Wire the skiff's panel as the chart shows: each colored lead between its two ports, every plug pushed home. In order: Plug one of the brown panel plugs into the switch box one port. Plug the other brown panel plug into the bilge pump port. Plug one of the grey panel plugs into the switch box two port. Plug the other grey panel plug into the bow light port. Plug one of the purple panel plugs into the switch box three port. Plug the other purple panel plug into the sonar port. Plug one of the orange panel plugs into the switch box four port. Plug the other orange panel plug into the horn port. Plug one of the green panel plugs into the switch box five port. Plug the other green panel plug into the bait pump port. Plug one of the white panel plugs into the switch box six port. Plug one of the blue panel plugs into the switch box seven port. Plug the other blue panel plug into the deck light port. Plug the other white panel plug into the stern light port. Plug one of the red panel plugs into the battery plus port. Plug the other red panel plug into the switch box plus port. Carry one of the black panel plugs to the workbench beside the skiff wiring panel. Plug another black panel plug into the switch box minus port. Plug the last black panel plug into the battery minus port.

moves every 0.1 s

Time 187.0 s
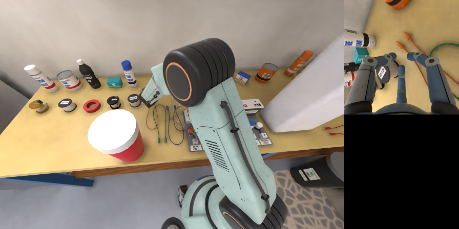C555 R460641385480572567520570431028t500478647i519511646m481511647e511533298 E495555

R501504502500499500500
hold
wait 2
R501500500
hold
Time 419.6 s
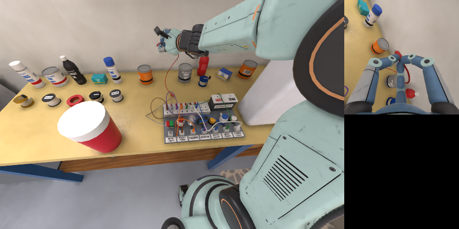C555 R492562398450535579568460561004t500486647i508502640m492501641e545508270 E495555

R560519484495518482500
R558519485494519483500
R543514489495515488500
R528510493496510492500
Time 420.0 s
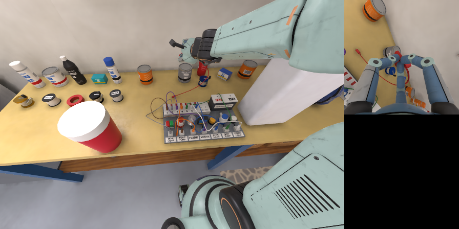C555 R516570392480549585571448547004t500486647i508502640m492501641e547505261 E495555

R521508495496507493500
R520507495496506494500
R520506494496506495500
R523507494496507494500
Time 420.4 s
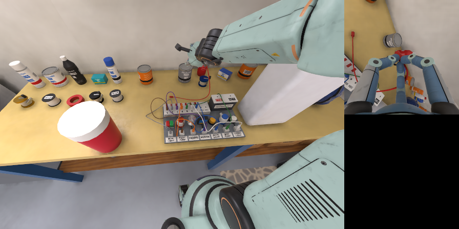C555 R526573389492555583571444543004t500486647i508502640m492501641e548505259 E495555

R537512491493510489500
R552517488490512485500
R557522486488510484500
R556527487486507484500
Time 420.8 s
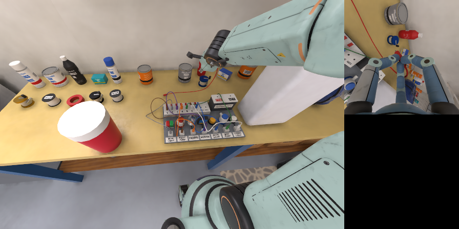C555 R546581384515565575565437541004t500486647i508502640m492501641e549505259 E495555

R550534489484505485500
R543540491483504487500
R534544494484503490500
R525544496485502493500
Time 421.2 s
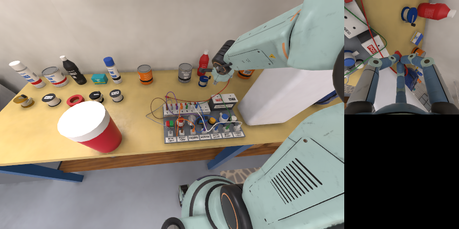C555 R565598380532576557556437554004t500486647i508502640m492501641e549507269 E495555

R517540497487501496500
R511534498490501498500
R505524499494501499500
R501515500497500499500
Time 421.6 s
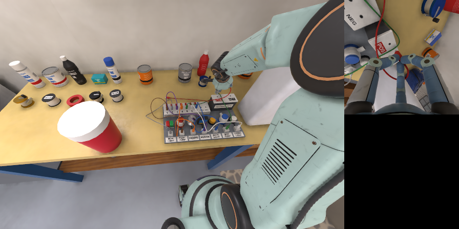C555 R571613378536582544554443562004t500486647i508502640m492501641e550511279 E495555

R500507499
hold
hold
hold
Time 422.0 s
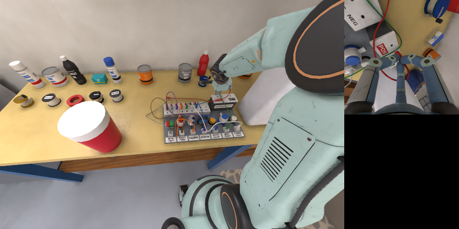C555 R571615378536583543554444563004t500486647i508502640m492501641e550512281 E495555

R500500501
hold
hold
hold
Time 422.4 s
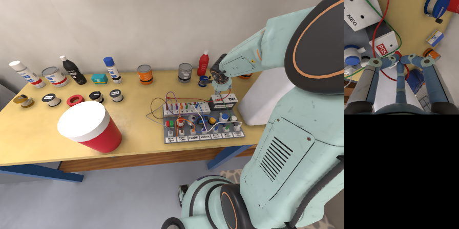C555 R571615378536583543554443563004t500486647i508502640m492501641e550512281 E495555

R498504499
R496509499
R496511499
R497511499
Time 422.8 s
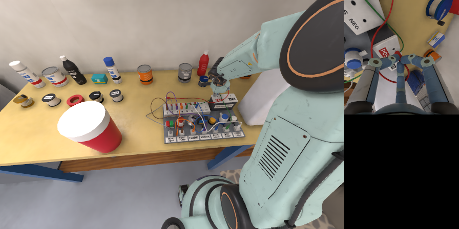C555 R570619378536582544554443563004t500486647i508502640m492501641e549512282 E495555

R499509499
R501505500
R502502500
R502502500
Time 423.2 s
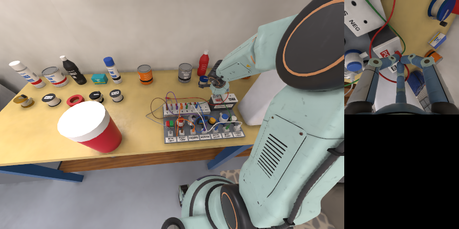C555 R570621378536583543554443563004t500486647i508502640m492501641e549513284 E495555

R502503500
R502504501
R500504500
R499505500
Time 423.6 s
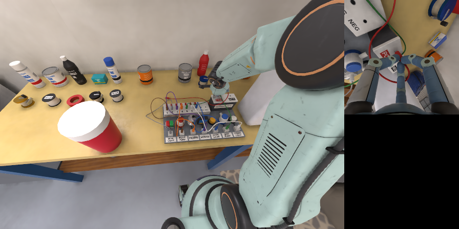C555 R570622378536582544554443562003t500487647i508503640m492502641e549513285 E495555

hold
R500505501t500496500
Rt500493500
Rt500491500
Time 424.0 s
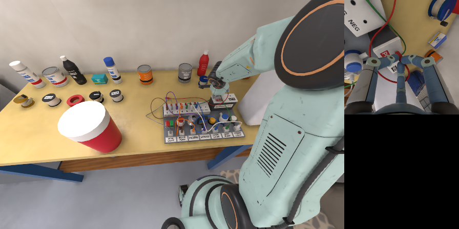C555 R570622378536582544554443562006t500483647i508502640m492502640e549513285 E495555

Rt500496500
Rt500502500
hold
R500506501
R501508501
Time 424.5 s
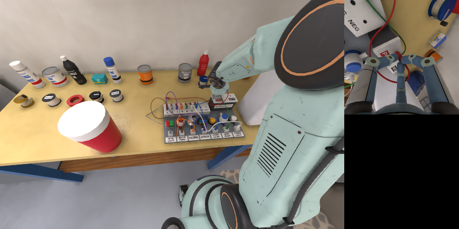C555 R570622378536582544554443562006t500483647i508502640m492502640e549513285 E495555

R501509501
R500510501
R500507501
hold
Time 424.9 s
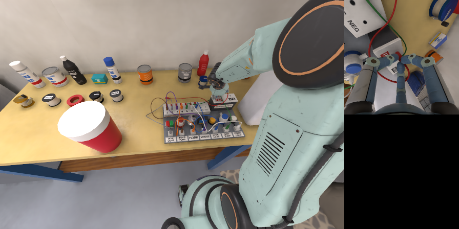C555 R570623378536582544553443562006t500483647i508502640m492502640e549514286 E495555

hold
R501507501
R501508501
R501509501
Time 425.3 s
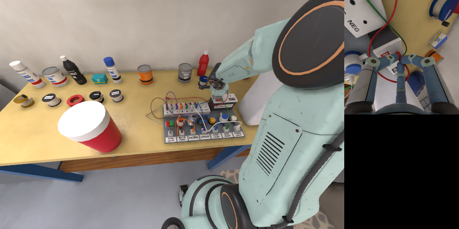C555 R570623378536582544554443562006t500483647i508502640m492502640e549514286 E495555

R501507501
R501506500
hold
hold
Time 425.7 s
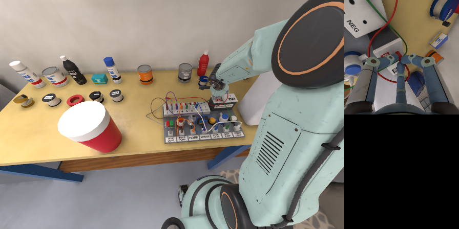C555 R571624378536582544554443562006t500483647i508502640m492502640e549514286 E495555

Rt500495500i513511508m486511508
Ri515513509m484513509
R500504501t500495500i517514509m481514509
Ri508506503m492506503
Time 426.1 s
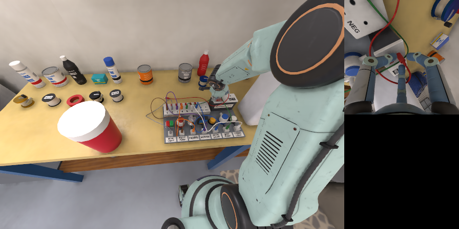C555 R571625378536582543554443563030t500479647i521513648m480513648e549515287 E495555

R500497499i500499499m498501500
R499496498i496496498m501498499
R498492497m501498499
R496488496m501498499
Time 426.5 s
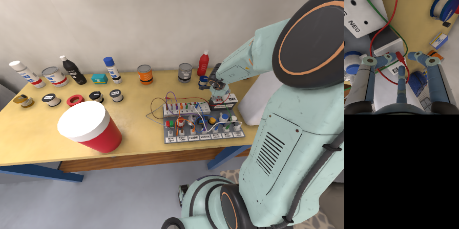C555 R570623378536582544554443563031t500478647i520512647m479513648e549514285 E495555

R494481493499499499500m501499499
R491474490499497497500m501499500
R490470490499492493500m501499500
R489471493499487489500m501500500
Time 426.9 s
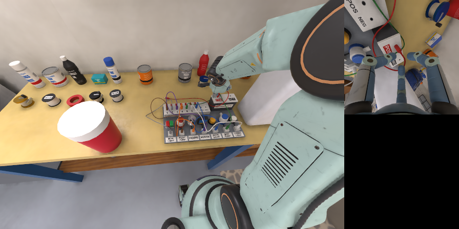C555 R567612374538581545547441566029t500478647i519511647m480511647e548510276 E495555

R489475498499482484500
R489479501499478480500m501500500
R487482504499475478500
R485484505499475477500
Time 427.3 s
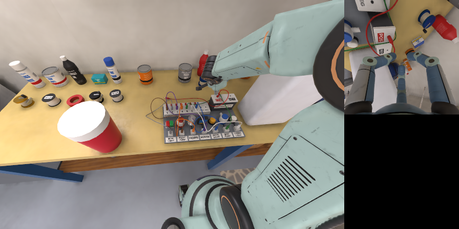C555 R562602374543570557506435576028t500478647i519511647m481511647e547507269 E495555

R483486505500475476500
R482487506500475477500
R481488506500475477500
R480489506500476476500
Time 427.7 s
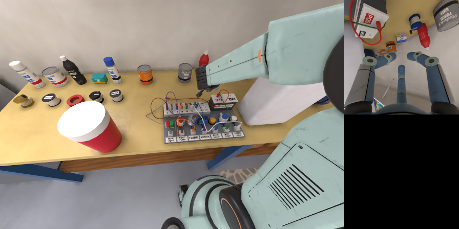C555 R554596377541555573456442569028t500478647i519511647m481511647e546507266 E495555

R479491507500476476500
R478493508501476476500
R478495508502476476500
R477496508502476476500
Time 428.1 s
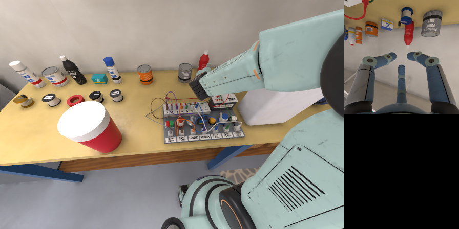C555 R544592381530541586418466545028t500478647i519511647m481511647e545507267 E495555

R476498508502475476500
R476500509502476476500
R476503509502476476500
R476506509503476476500
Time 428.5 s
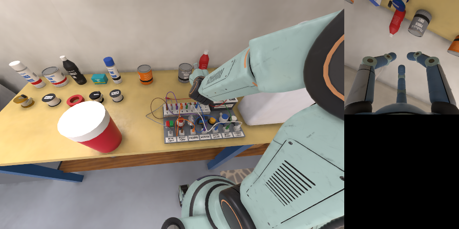C555 R533592385511531594401500511028t500478647i519511647m481511647e544508270 E495555

R477510509503475477500
R477514509503475477500
R478517509504474477500
R481519509504474478500
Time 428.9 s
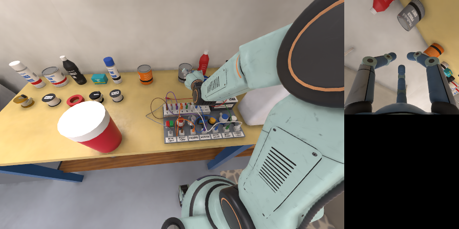C555 R522597389486527595410535476028t500478647i519511647m481511647e544511278 E495555

R483523508504474478500
R485525507504474479500
R487527507505473479500
R489528507505473480500
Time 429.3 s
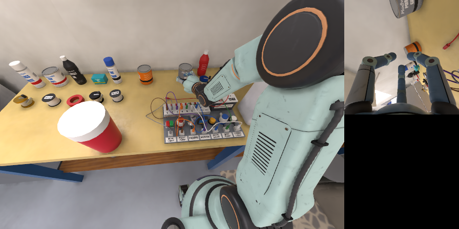C555 R514608392459531586441563450028t500478647i519511647m481511647e546516290 E495555

R492530506506472481500
R494530505507472482500
R495530505507471482500
R496529504508471482500
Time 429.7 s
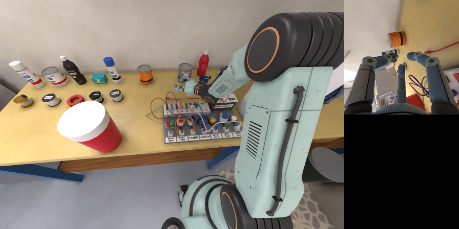C555 R510621394437538567486580441028t500478647i519511647m481511647e550525302 E495555

R497529504509471483500
R498528503509472484500
R499527503509472484500
R499526502509472484500
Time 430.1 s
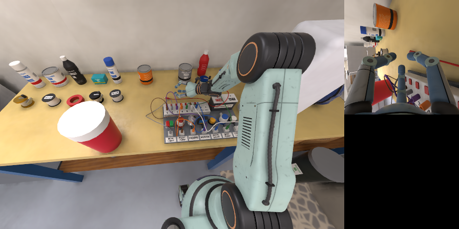C555 R509634394424549543530585456028t500478647i519511647m481511647e553535313 E495555

R499524502509474485500
R499520501508478487500
R499514501506484491500
R499508500503490494500
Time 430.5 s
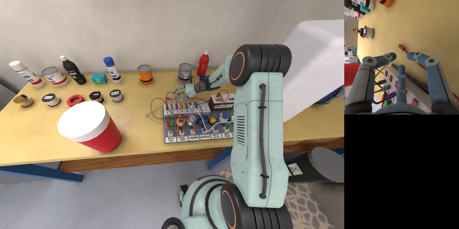C555 R508643394423559524556580480028t500478647i519511647m481511647e553543319 E495555

R500504500501495497500
hold
R500500500
hold
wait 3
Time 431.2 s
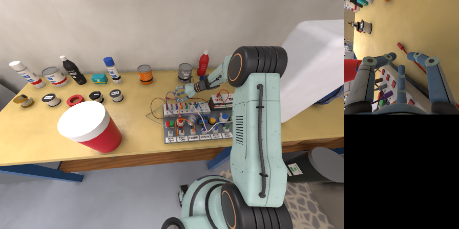C555 R508644394424561521559579484028t500478647i519511647m481511647e553544320 E495555

R495502501500500498500
R490504503500500497500
R483505505499500495500
R478507506498500493500
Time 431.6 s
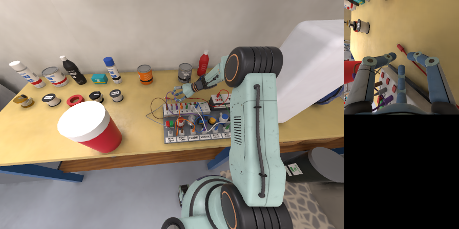C555 R504645396427565521562576483028t500478647i519511647m481511647e550544320 E495555

R477509506498500493500
R480512506499500494500
R486514504500500496500
R492515503500500498500
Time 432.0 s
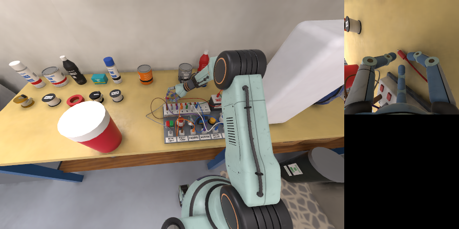C555 R496650398432571519569570482028t500478647i519511647m481511647e544547322 E495555

R497513501
R500510500
R500507500m500501500
R499507500
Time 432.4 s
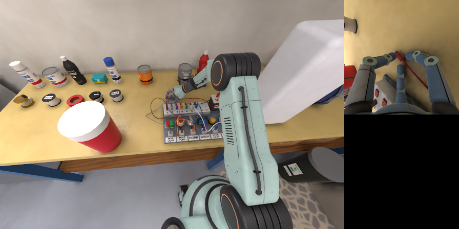C555 R495654398433572519569570482026t500478647i519507646m481507646e543550324 E495555

Ri500505501m500505501
hold
Ri501507502m499507502
Ri501508502m499508502
Rt500503500i490499501m510499501
Ri485496495m515496495
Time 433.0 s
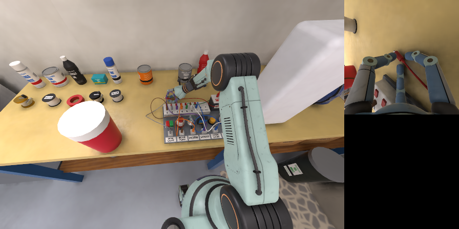C555 R495654398433572519569570482020t500479647i516505646m484505646e543550324 E495555

Ri486496495m514496495
Ri495499498m505499498
Ri499503501m501503501
Ri497503501m503503501
Ri497502501m503502501
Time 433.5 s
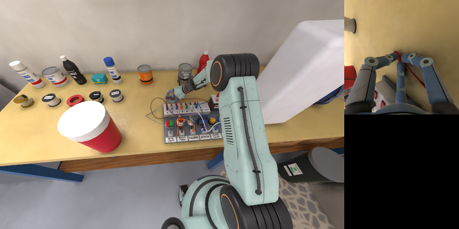C555 R495655398433572519569570482010t500481647i509503644m491503644e543551324 E495555

hold
Ri494500499m506500499
R500502500i492499498m508499498
Ri491499497m510499497
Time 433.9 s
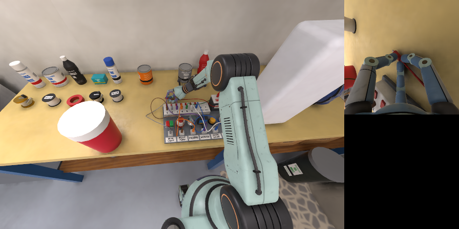C555 R495655398433572519569570482009t500481647i509502645m491502645e543550324 E495555

Ri490499496m510499496
hold
hold
Rt500504500i489498493m511498493
Ri485495491m515495491
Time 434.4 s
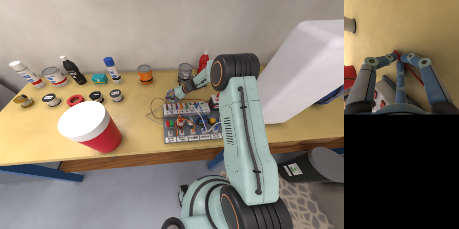C555 R495655398433572519569570482008t500481647i509501645m491501645e543550324 E495555

Rt500504500
Rt500506499i486497492m514497492
Rt500509498
Rt500511496
Rt500512495
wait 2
R500501500
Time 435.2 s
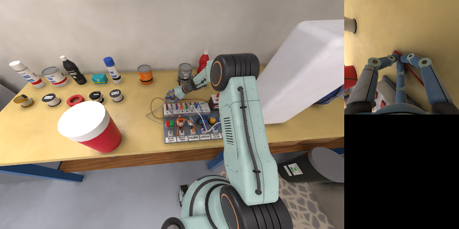C555 R495655398433571519569570482005t500484647i508501644m492501644e543550324 E495555

R500499500
R500494500
R501488500
R501479501501501500500t500494501
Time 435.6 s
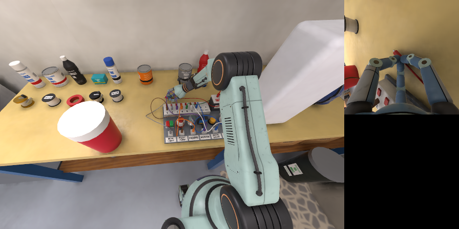C555 R495651398433572519569570482001t500489646i507501644m493501644e543549322 E495555

R502471503501503502500t500489502
R503467504500507505500t500486502
R504466505498512507500t500491502
R504468504495518511500t500502500i487498493m513498493
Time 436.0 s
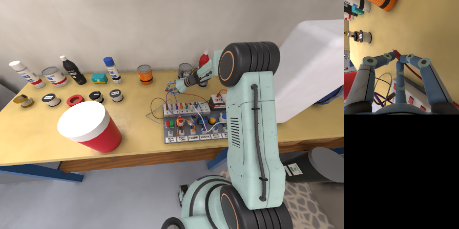C555 R496637400430566528560575472009t500476648i507500643m493500643e545541317 E495555

R504474502492523515500t500507499
R505479501490525516500
R506481501489525517500
R508482500488526517500
